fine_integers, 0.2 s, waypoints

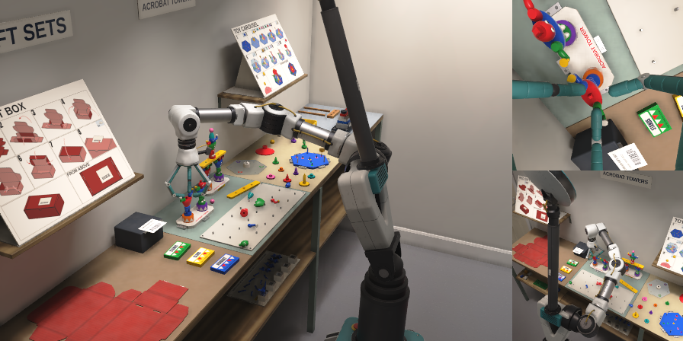R 687 97 86, 0 0 -100, -45 89 0, 33, tips 0 -24 171, 19 11 168, -21 10 171. Camera -228 1682 1002, 35 -84 -40, -92 -39 0
68704,9695,8627,-7205,30547,3,3310,0,-2353,17079,1942,1121,16789,-2054,1011,17126

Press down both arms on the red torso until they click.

68752,9687,9966,-7201,30606,72,4050,0,-2853,17179,1944,1131,16780,-2555,1408,17302
